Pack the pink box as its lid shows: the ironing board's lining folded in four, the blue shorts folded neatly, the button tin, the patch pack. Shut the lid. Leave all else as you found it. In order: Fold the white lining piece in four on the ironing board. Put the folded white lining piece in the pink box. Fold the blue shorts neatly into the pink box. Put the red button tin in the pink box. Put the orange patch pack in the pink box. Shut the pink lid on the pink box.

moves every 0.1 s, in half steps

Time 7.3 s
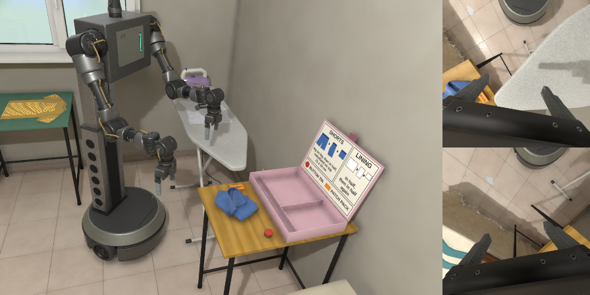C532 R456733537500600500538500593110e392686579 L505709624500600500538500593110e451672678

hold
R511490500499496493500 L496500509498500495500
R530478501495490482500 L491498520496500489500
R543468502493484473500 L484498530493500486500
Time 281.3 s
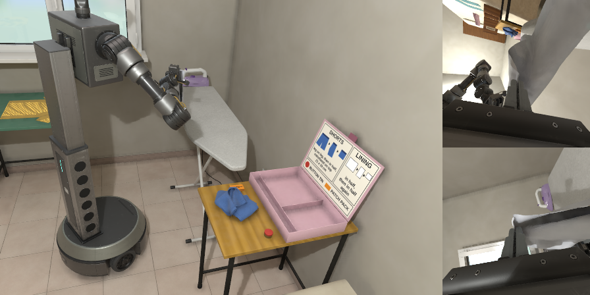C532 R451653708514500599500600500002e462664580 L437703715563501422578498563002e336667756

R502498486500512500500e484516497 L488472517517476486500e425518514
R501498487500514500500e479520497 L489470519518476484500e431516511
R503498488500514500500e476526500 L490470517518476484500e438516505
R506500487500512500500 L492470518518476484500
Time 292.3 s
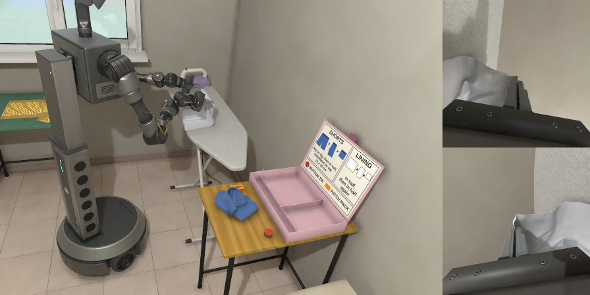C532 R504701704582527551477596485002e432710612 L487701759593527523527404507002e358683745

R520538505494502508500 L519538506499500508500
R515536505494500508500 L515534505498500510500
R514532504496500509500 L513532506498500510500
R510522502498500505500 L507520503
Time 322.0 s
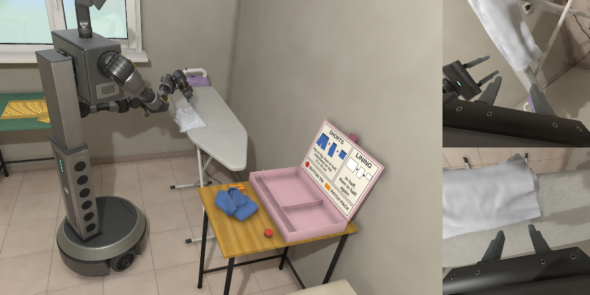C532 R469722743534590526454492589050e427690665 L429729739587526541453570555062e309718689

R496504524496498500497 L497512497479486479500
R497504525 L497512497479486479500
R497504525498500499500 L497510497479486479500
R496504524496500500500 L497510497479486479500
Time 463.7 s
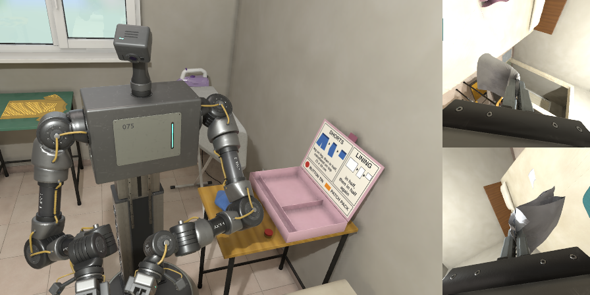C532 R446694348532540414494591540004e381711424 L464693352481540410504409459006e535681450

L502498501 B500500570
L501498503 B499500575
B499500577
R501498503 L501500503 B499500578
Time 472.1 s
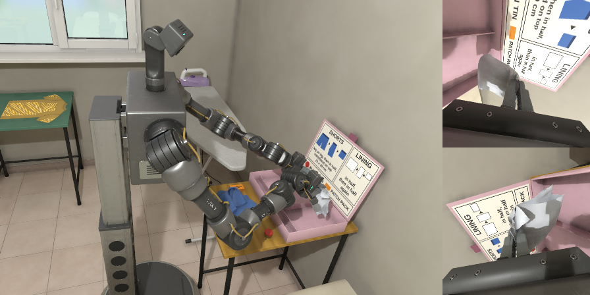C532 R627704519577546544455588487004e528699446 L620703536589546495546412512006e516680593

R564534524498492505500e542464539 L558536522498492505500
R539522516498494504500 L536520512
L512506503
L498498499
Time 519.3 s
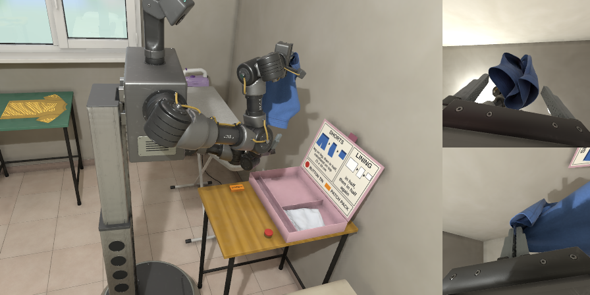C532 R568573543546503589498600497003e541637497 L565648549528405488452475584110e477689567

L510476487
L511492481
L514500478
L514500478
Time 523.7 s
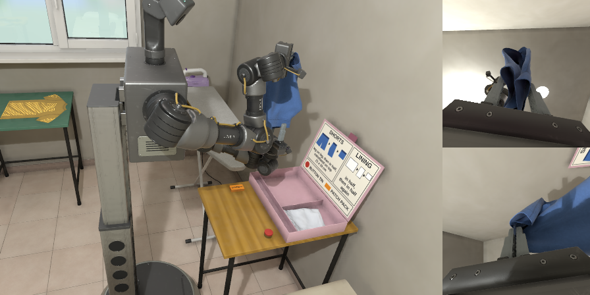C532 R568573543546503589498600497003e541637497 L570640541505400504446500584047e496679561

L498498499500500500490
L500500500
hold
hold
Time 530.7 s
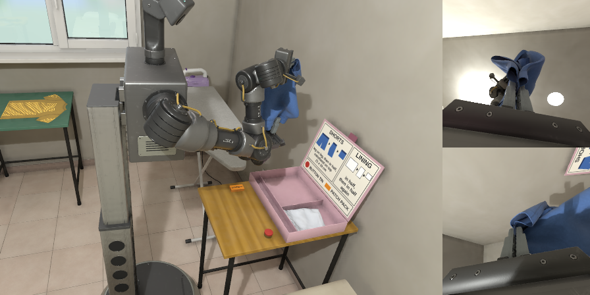C532 R570578540551503586499600497003e540642494 L568638547516403483448477582005e487685570

R509522480500508500500 L491496524529500513500
R511524481500508500500 L491496524528502515500e467514540
R510524483500508500500 L491494524528502515500
R508524482500508500500 L490494526528502515500
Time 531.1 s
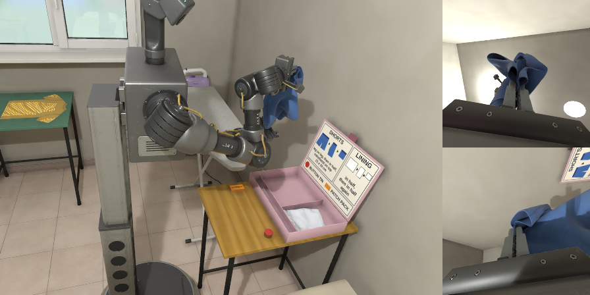C532 R572583535556503583498600497003e540647490 L567637552526411463452455576005e479688579

R508522482500508500500 L489494528528500515500
R508522482500508500500 L489496528528500515500
R507522484500508500500 L490496526526502514500
R506530487500506500500 L492494527526502514500
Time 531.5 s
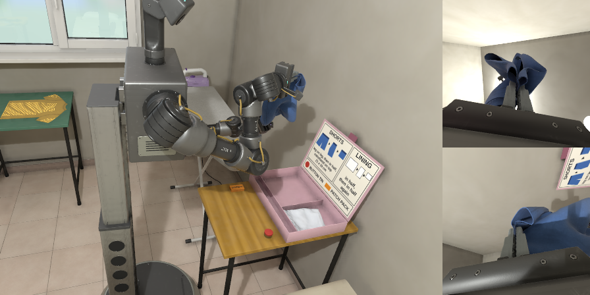C532 R574588532561504579498600497003e538653486 L565636558535423446459436565005e473689589

R504534491499506502500 L492490527526500516500
R501538492497506503500e491528476 L491486529526500516500
R501538492497506503500 L489486528527500517500
R501538492497504503500 L489486528527500517500
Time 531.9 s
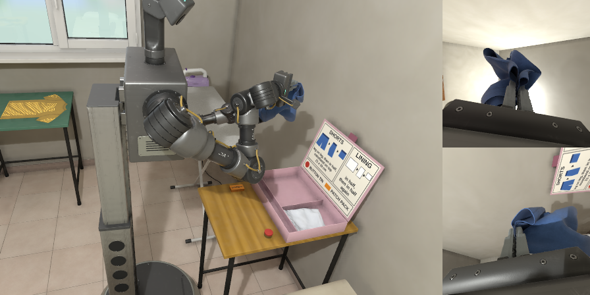C532 R574597530564506577496600495003e535659482 L563633564543440432468420550005e469687601

R503538493497506503500 L491488529526500516500
R501538492497506503500 L490486531526500516500
R501538492497506503500 L489488530527500517500
R501540492497506503500 L489488530527500517500
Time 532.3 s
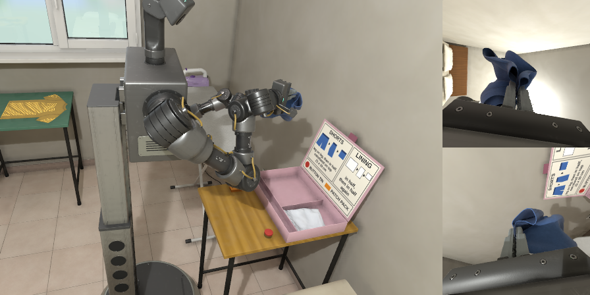C532 R575605529567510574493599493003e532665479 L561631571549460423478408533005e467682615

R501538492497506503500 L489488530527500517500
R501538492497504503500 L490488531527500517500
R501538492496504505500 L491488529526500516500
R498546495493506506500 L493490521525500518500
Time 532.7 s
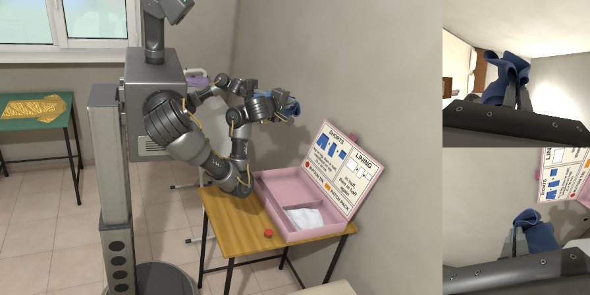C532 R575613527569514571490599490003e527671475 L559628577553482417490402515005e467672629

R495552496491506509500 L496490509523498517500
R492556494491506511500e499524434 L499488502524498515500
R490554493491506511500 L500490500524498515500
R489556495491504511500 L499490502526498516500
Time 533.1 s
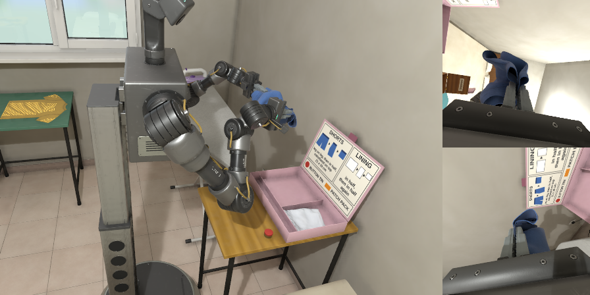C532 R574625526571525566482597484003e526676462 L559626578555503417502400497005e470663638

R488556497491504511500 L498490504525498518500e527448532
R487554499489504510500 L496490505523498517500
R488556497488506512500 L498490505524496515500
R489556495490506513500 L498490504524496515500e523430537
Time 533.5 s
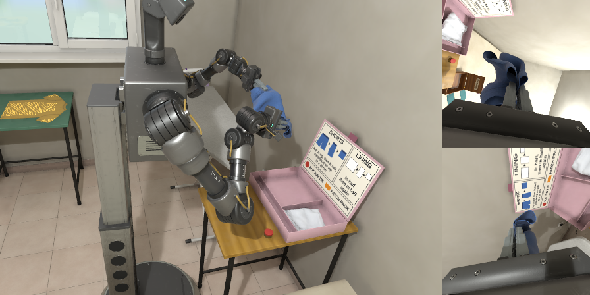C532 R572637526571535560473594477003e525678450 L558624579556524420513403480005e476651644

R489558495490504513500 L499490502526498516500e521420540
R484562501489504515500 L501494494525498518500e529416533
R481568509485506518500 L504496486524496520500e539418520
R480568511483506519500 L505498478524496520500e547420508
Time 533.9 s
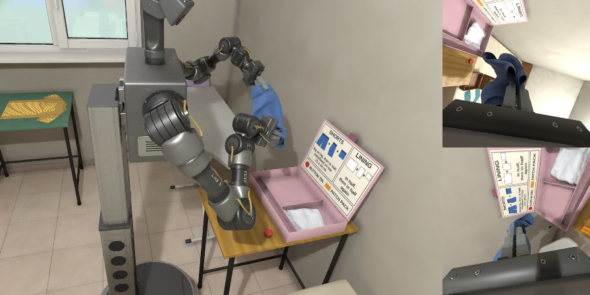C532 R569651527569548554462588470003e527678442 L559623577553544428526410464005e482634651

R480570511484506521500 L506500476527498519500e552416502
R479570508484506521500 L506500476527498519500e556420493
R479564508485504519500 L506498481525496518500e554424487
R486540507490502513500 L503498488515498511500e533448491
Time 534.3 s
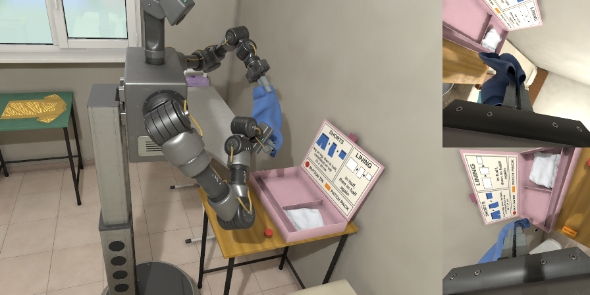C532 R565665529563563545449578463003e526678444 L560623572547563438538422450005e493618650

hold
L497498501502500501500
hold
hold
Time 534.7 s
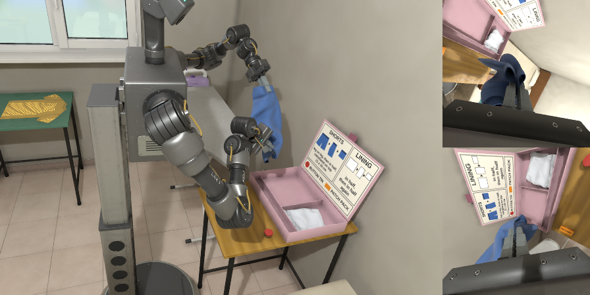C532 R564665529562564545448577462003e525679445 L560623573547564439539423449005e495615649

hold
hold
R501500498
hold
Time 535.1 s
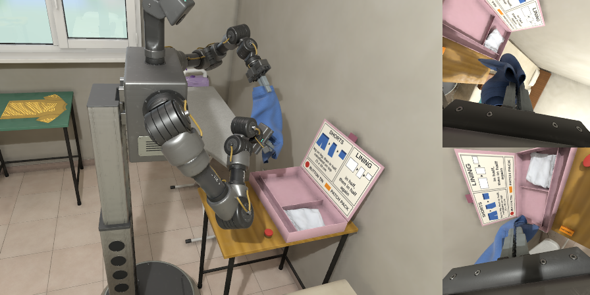C532 R565665529562564545448577462003e525679445 L560623572547564439539423449005e495615649

R500500500
hold
hold
R500500500500500500540
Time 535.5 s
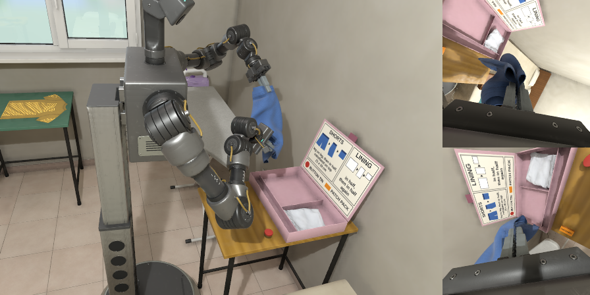C532 R565666529562564545448577462003e525679445 L560623572547564439539423449005e495615649

R500500500500500500540
R500500500500500500540
R500500500500500500540
R500500500500500500534
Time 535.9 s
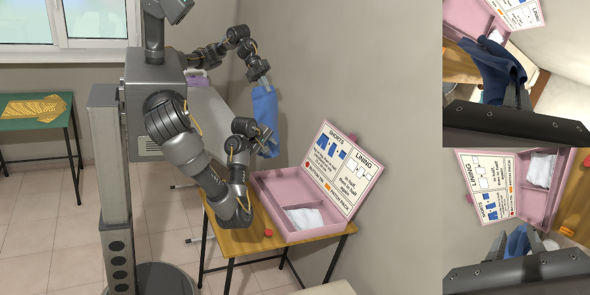C532 R565666529562564545448577462048e525679445 L560623573547564439539423449005e495615649

hold
hold
hold
hold
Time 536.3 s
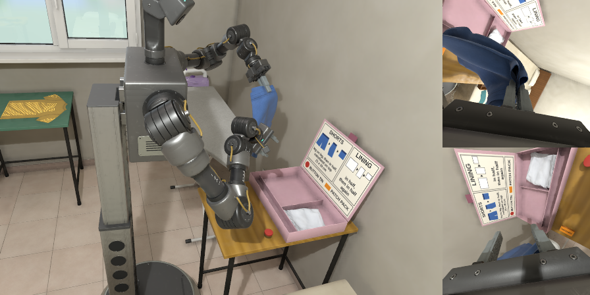C532 R565666529562564545448577462060e525679445 L560623573547564439539423449005e495615649

hold
hold
hold
hold
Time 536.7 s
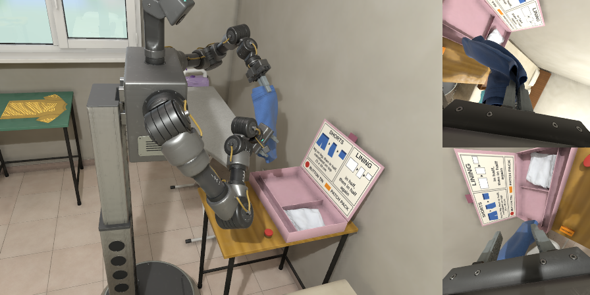C532 R565666529562564545448577462060e525679445 L560623572547564439539423449005e495615649

R498498499
hold
hold
R500500500
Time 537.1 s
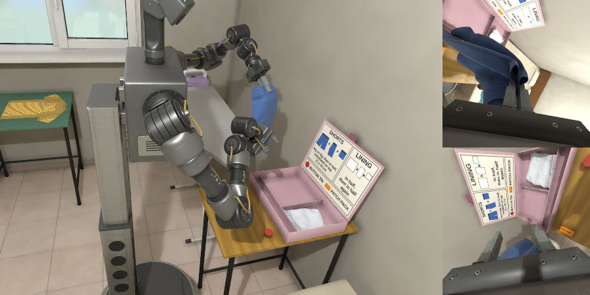C532 R565665529562564545448577462060e525679445 L560623573547564439539423449005e495615649

hold
R495508491499500502500 L501500498
R488522473497498507500 L502500495
R484534458493494510503 L501498492502500501500e502488501
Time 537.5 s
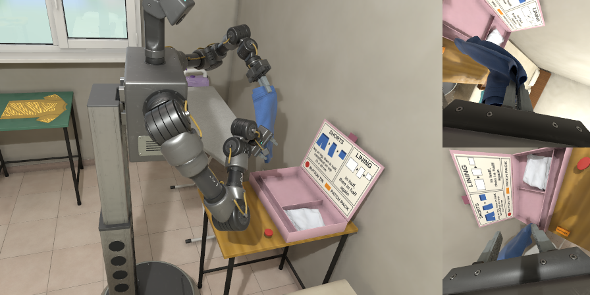C532 R563669525560567544446574460060e522680444 L561624572547564439539423449005e495615649

R482540452493494510500e451530478 L500498491504500502500e503478503
R482538452492494507500 L500498491503500503500e501478503
R483540451491494509500 L501500492e504482500
R486534454492494507500 L505500489503500503500e508480497
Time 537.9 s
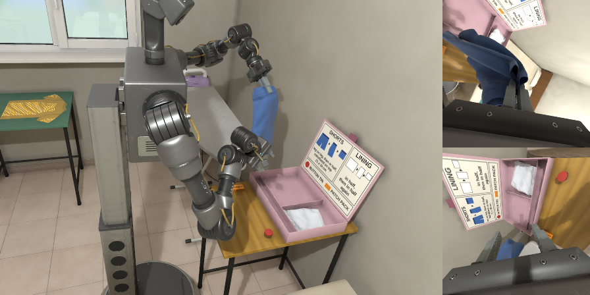C532 R559677515552573543443568454063e511686439 L561623570545566440540425447005e496611649

R492528459496492505500 L508502482505500502500e511474494
R498520462499492502503 L509504476505500502500e518468490
R499518462500492500500 L509504471505500504500e521468488
R499518462498492499500e481508498 L511504472506500505500e522466486
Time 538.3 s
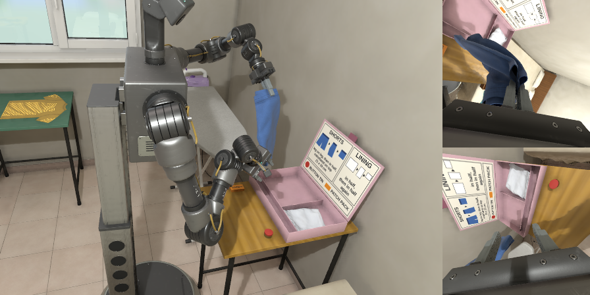C532 R559681507549574546446567450066e501691438 L563624565543570443542428445005e500605647

R499518462500492500500e458514510 L511504472506500505500e523464484
R501516463501492498500 L512504473505500504500e521466483
R499518464500490500500 L510506474505500502500e519466482
R500516471498492499500 L507504479505500502500e515468487
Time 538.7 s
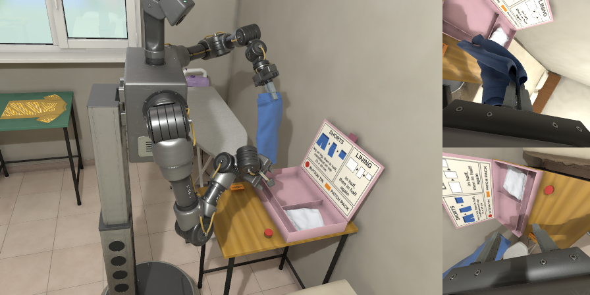C532 R559685500545574550450568446066e493693441 L565626559541573446544432442005e504597643

R500508485
hold
R501500498
hold
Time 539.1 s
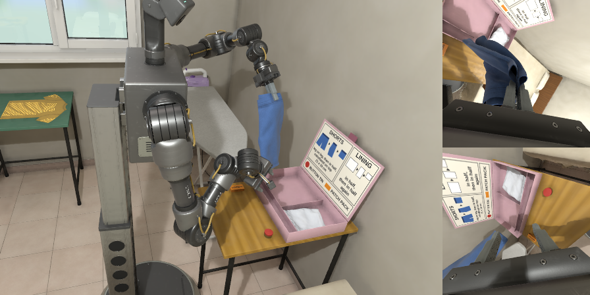C532 R559686498545574550450567445066e492694441 L566626558541574446544433441005e505595642

hold
hold
R500500500
hold
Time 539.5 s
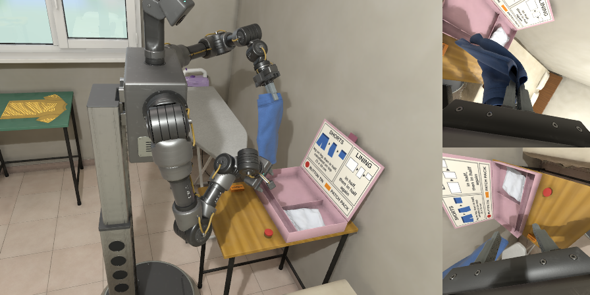C532 R559686498545574550450567445066e492694441 L566626558541574446544433441005e505595642

hold
hold
hold
hold
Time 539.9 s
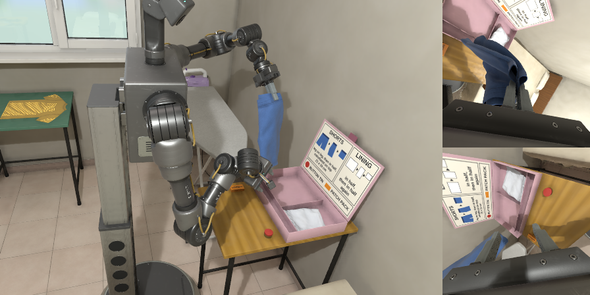C532 R559686498545574550450567445066e492694441 L566626559541574446544433441005e505595642

hold
hold
hold
hold
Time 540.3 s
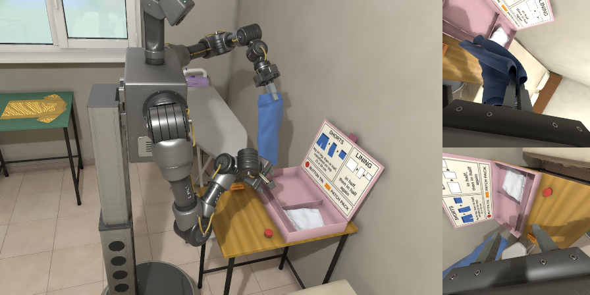C532 R559686498545574550450567445066e492694441 L566626558541574446544433441005e505595642

hold
hold
hold
hold
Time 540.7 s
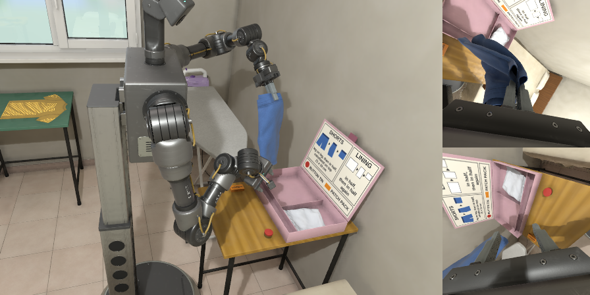C532 R559686498545574550450567445066e492694441 L566626558541574446544433441005e505595642

hold
hold
hold
hold
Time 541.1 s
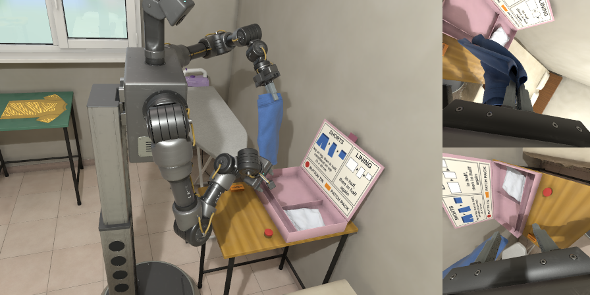C532 R559686498545574550450567445066e492694441 L566626558541574446544433441005e505595642

hold
hold
hold
hold
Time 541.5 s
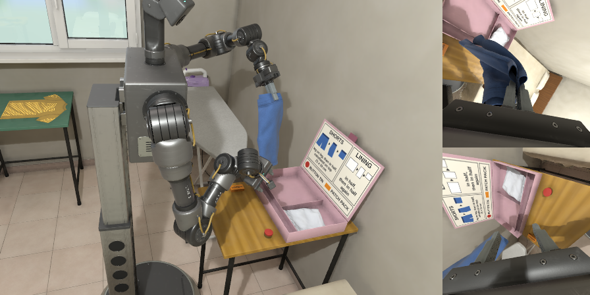C532 R559686498545574550450567445066e492694441 L566626558541574446544433441005e505595642

hold
hold
hold
hold
hold
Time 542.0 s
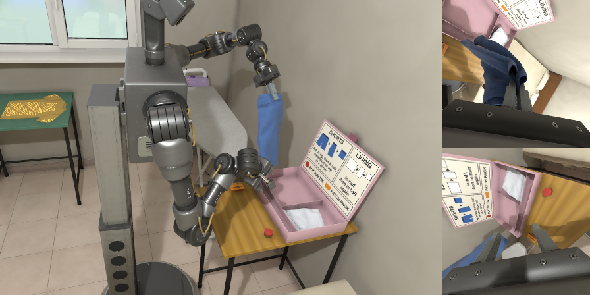C532 R559686498545574550450567445066e492694441 L566626558541574446544433441005e505595642

hold
hold
hold
hold
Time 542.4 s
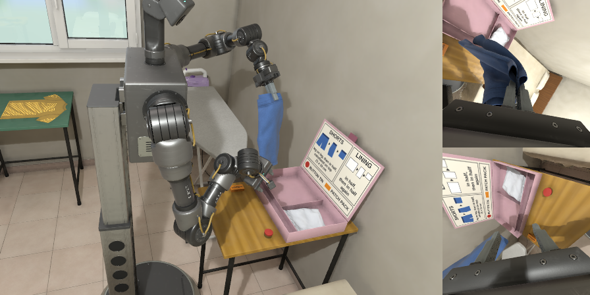C532 R559686498545574550450567445066e492694441 L566626558541574446544433441005e505595642

hold
hold
hold
hold
